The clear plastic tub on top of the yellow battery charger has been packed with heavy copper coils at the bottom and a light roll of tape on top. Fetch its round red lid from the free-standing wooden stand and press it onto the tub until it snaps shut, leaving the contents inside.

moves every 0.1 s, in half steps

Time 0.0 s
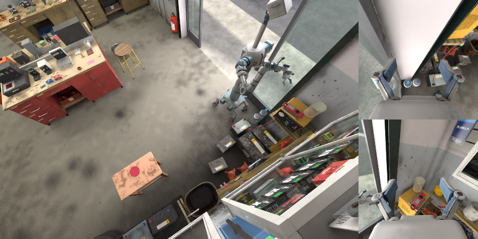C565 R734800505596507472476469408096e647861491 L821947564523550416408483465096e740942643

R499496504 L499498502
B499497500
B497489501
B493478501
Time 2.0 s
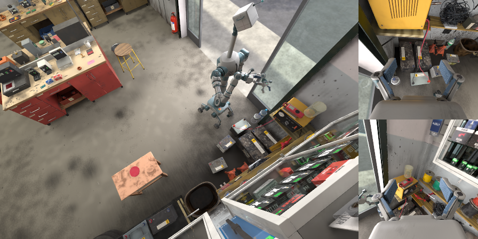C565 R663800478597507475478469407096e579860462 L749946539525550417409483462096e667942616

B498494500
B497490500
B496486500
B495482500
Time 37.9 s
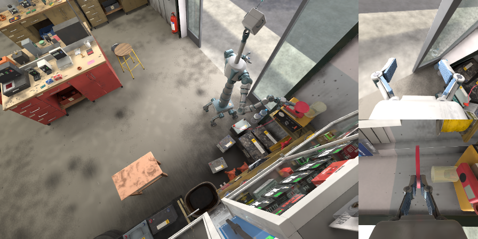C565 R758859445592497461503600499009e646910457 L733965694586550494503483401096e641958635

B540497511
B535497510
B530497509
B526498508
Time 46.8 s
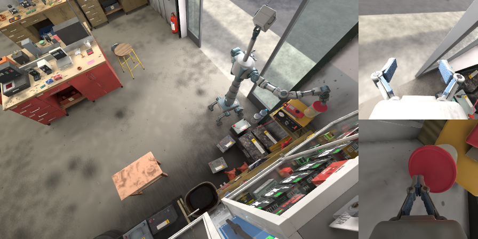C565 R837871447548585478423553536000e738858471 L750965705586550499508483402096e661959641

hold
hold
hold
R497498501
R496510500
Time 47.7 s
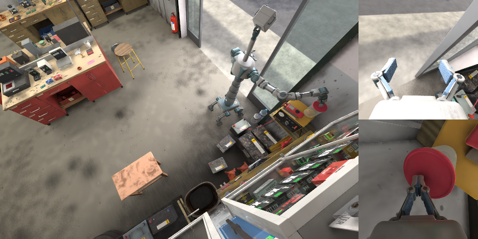C565 R837877447548585478424553536000e736861470 L750965704586550499508483402096e661959641

R498510499
R501514498
R501520496
R502524494
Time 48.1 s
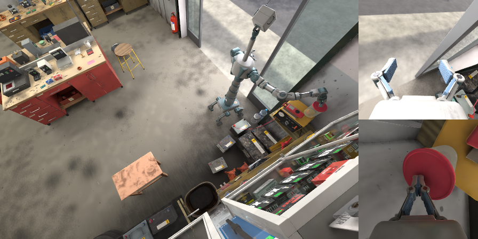C565 R837878447550584477424554536000e736861470 L749965705587550498508483402096e661959641

R505530493
R506534491500500504500
R506538490
R506542490
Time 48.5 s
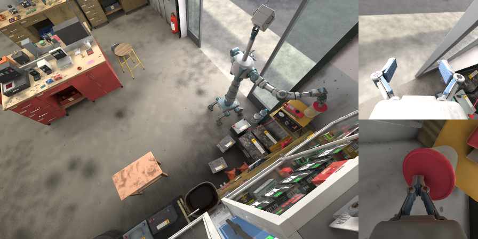C565 R837878447550583477425555536000e737861470 L749965705587550498508483402096e661958641

R507542488
R507542488
hold
hold
R506534490
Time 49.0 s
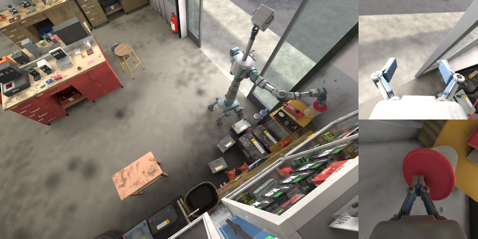C565 R837878447550583477425555535000e737862470 L749965705587550498508483402096e661959641

R506526491
R502510494
R496492500
R486472507
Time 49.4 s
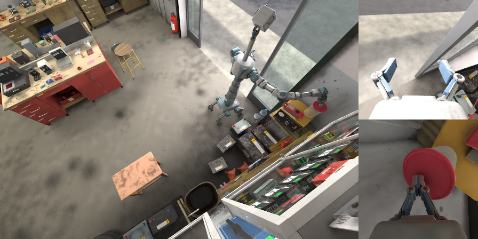C565 R837877447548585477423553536000e737861470 L750965704586550499508483402096e661959641

R472452517
R451442526
R435444534500500500531
R423450538
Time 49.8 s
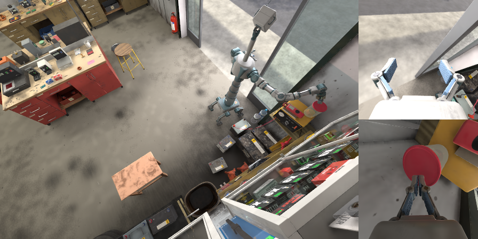C565 R827867452548584477424554536007e732862467 L750964704587550499508483402096e661959641

R416454538500500500540
R421460536502500501540
R432466531501500503540
R450474523501500503540
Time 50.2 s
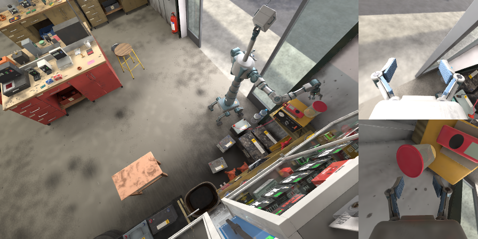C565 R811860459549584477424554536077e726867463 L750965705587550498508483402096e661959641

R466482515501500503527
R482490508
hold
hold
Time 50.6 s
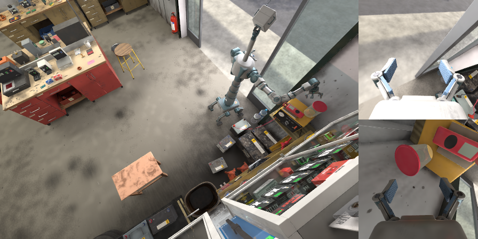C565 R809858460548585477423553536096e726867463 L750965704586550499508483402096e661959641

hold
hold
hold
hold
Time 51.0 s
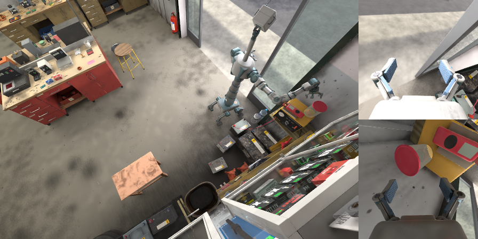C565 R809858460548585478423553536096e726867463 L750965704587550499508483402096e661959641

hold
hold
hold
hold
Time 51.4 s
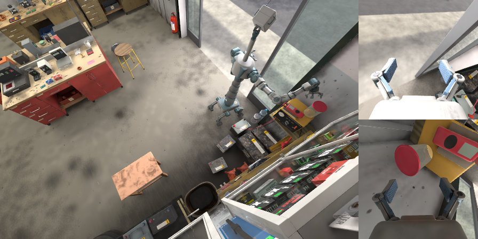C565 R809858460548585478423553536096e726867463 L750965704587550499508483402096e661959641

done
